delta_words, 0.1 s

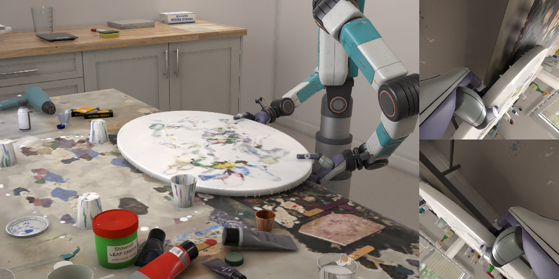R 97 570 1819, -71 -38 -60, -36 92 -15, 15, tips 16 35 122, 21 66 123, 4 64 123, -13 61 119, -27 60 108. L 266 572 1439, -92 -38 12, 39 -90 18, 15, tips 16 -34 121, 21 -66 123, 4 -62 123, -13 -57 120, -28 -58 108. Camera 593, 0 33 94, 100 -1 0

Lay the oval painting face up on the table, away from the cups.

R right 1 down 3 near 1 tipaway 0 close 14t498530484i499479494m501488496r500496499l500500500 L down 3 tipleft 1 close 15t496469484i499523493m501511495r501502499l500499500
